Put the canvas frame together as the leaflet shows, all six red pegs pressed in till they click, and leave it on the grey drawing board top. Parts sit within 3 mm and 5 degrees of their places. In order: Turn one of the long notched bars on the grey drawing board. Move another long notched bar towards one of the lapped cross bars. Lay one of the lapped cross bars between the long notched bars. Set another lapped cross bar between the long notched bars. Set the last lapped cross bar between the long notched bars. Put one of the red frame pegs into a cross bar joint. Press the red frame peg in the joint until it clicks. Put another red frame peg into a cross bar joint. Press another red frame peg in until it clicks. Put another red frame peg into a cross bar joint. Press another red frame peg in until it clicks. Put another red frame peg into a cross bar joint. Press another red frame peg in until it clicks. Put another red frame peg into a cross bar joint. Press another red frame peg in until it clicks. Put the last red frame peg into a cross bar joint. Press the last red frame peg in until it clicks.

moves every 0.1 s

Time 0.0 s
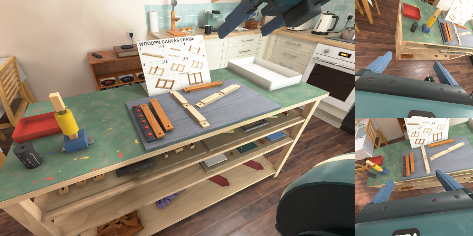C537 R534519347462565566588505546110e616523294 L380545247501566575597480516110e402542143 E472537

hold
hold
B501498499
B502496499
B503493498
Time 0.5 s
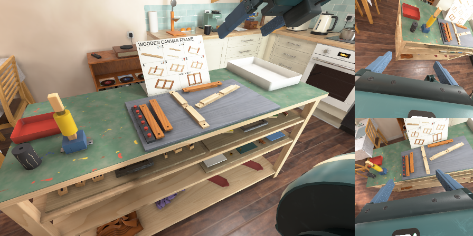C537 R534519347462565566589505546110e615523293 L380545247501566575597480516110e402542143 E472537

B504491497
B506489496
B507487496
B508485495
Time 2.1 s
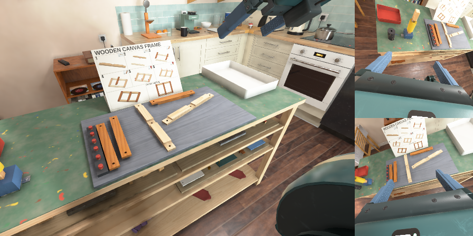C537 R534519347462565566589505546110e614523292 L380545247501566575597480516110e401542141 E472537

B518464488
B518462488
B519461487
B519460487
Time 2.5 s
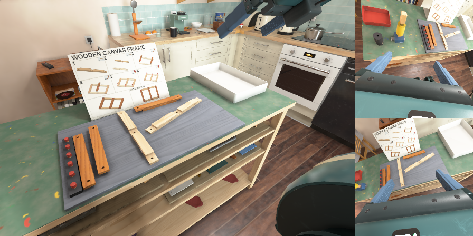C537 R534519347462565566589505546110e614523292 L380545247501566575597480516110e401542141 E472537

B520460487
B520459487
B521458486
B520458486
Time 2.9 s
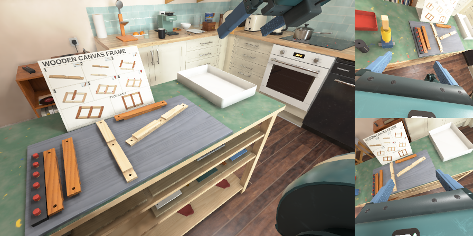C537 R534519347462565566589505546110e614523292 L380545247501566575597480516110e401542141 E472537

B521457486
B521457486
B521457485
B521457485
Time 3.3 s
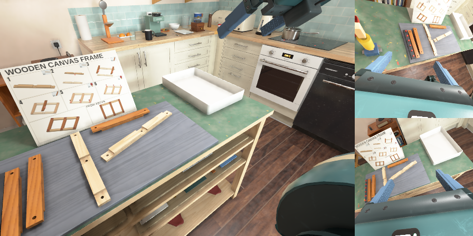C537 R534519347462565566589505546110e614523292 L380545247501566575597480516110e401542140 E472537

B521457486
B521457486
B520458486
B520458486
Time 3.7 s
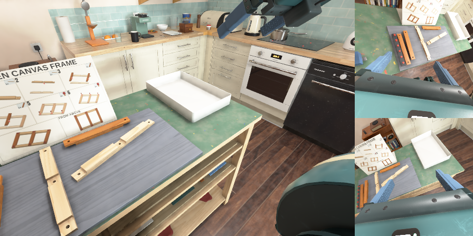C537 R534519347462565566588505546110e614523292 L380545247501566575597480516110e401542141 E472537

B520458487
B520459487
B520460487
B520461486
